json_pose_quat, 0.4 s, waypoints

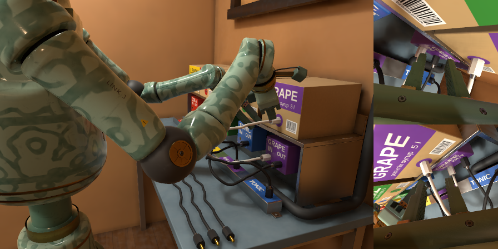R 586 -69 1087, 56 45 -69, -17 -76 -63, 31. L 623 61 1010, 56 -44 -71, 18 -76 62, 31. Base. Camera 159 -663 1253, 29 91 -28, 95 -30 -1
{"right": {"position": [0.586, -0.069, 1.087], "rotation": [0.301, -0.902, 0.177, -0.254], "gripper": 0.031}, "left": {"position": [0.623, 0.061, 1.010], "rotation": [0.293, 0.906, 0.180, 0.248], "gripper": 0.031}, "base": [0.000, 0.000, 0.000]}

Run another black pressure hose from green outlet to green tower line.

{"right": {"position": [0.494, -0.083, 1.093], "rotation": [0.159, -0.896, 0.331, -0.251]}, "left": {"position": [0.509, 0.070, 1.033], "rotation": [0.157, 0.896, 0.331, 0.250]}}
